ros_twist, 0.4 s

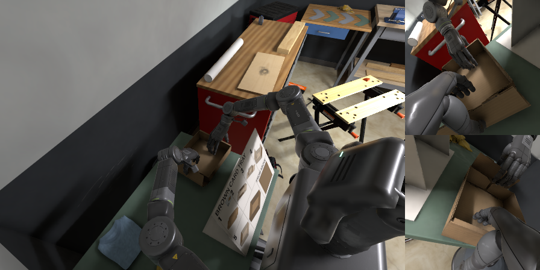R 394 -434 816, -8 7 -99, 30 95 4, 96, tips 15 -12 123, 21 106 124, 4 106 125, -13 107 122, -28 105 102. L 453 -217 883, 0 3 -100, 9 100 3, 61, tips 15 -7 124, 21 -82 126, 4 -82 125, -13 -83 121, -27 -85 109. Base. Camera 167 184 1689, 31 -57 -76, -89 -46 -2

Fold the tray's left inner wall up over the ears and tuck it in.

right_twist: {linear: {x: 0.000, y: -0.001, z: -0.001}, angular: {x: 0.00, y: 0.00, z: 0.00}}
right_gripper: {position: 0.096}
right_thumb: {thumb_x: 0.000, thumb_y: 0.000, thumb_z: 0.000}
right_index: {index_x: 0.000, index_y: 0.000, index_z: 0.000}
right_middle: {middle_x: 0.000, middle_y: 0.000, middle_z: 0.000}
right_ring: {ring_x: 0.000, ring_y: 0.000, ring_z: 0.000}
right_little: {little_x: 0.000, little_y: 0.000, little_z: 0.000}
left_twist: {linear: {x: 0.002, y: 0.003, z: 0.001}, angular: {x: -0.02, y: 0.00, z: 0.00}}
left_gripper: {position: 0.063}
left_thumb: {thumb_x: -0.001, thumb_y: -0.002, thumb_z: 0.002}
left_index: {index_x: 0.000, index_y: 0.000, index_z: 0.000}
left_middle: {middle_x: 0.000, middle_y: 0.000, middle_z: 0.000}
left_ring: {ring_x: 0.000, ring_y: 0.000, ring_z: 0.000}
left_little: {little_x: 0.000, little_y: 0.000, little_z: 0.000}
cmd_vel: {linear: {x: 0.000, y: 0.000}, angular: {z: 0.000}}
